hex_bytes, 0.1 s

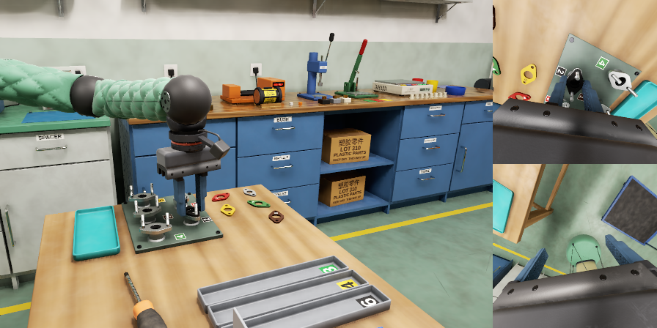R -490 111 433, 0 100 0, -37 0 -93, 110. L -105 311 693, 0 100 0, -82 0 -57, 31. Camera 353, 0 31 95, 100 -1 0

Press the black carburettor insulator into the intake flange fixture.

8008018008008008000007F87F980380E80680297A
